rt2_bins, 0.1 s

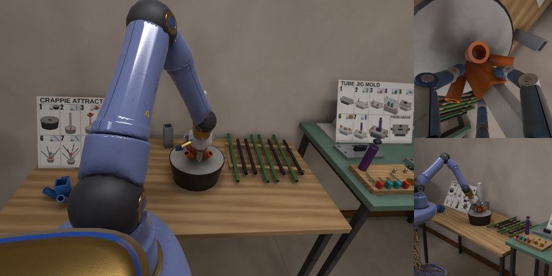R 556 -237 156, 59 -6 -81, 80 -8 59, 54, tips 0 -43 147, 27 14 147, -28 14 147. Base. Camera -218 -76 704, 82 -21 -53, -19 -98 8

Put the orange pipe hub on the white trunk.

0 128 128 128 128 128 128 160 128 128 128 128 127 128 127 127 129 128 128 128
